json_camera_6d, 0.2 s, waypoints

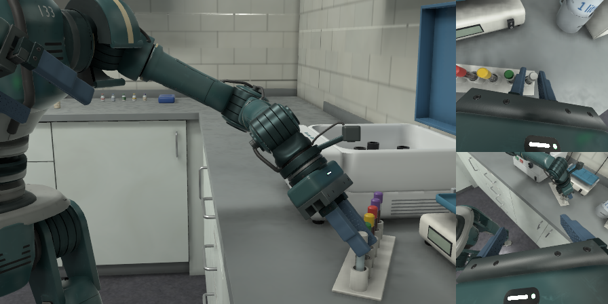R -209 -58 565, 56 44 71, 82 -14 -56, 110. L 193 129 693, 59 79 -18, -50 19 -84, 25. Camera 361, 0 -97 -23
{"right": {"position": [-0.209, -0.058, 0.565], "rotation": [0.148, -0.889, 0.433, 0.818, -0.136, -0.559], "gripper": 0.110}, "left": {"position": [0.193, 0.129, 0.693], "rotation": [0.632, -0.589, -0.504, -0.502, 0.185, -0.845], "gripper": 0.025}}

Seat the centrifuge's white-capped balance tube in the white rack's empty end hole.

{"right": {"position": [-0.209, -0.058, 0.565], "rotation": [0.148, -0.889, 0.433, 0.818, -0.136, -0.559], "gripper": 0.110}, "left": {"position": [0.193, 0.129, 0.693], "rotation": [0.631, -0.589, -0.504, -0.502, 0.185, -0.845], "gripper": 0.030}}
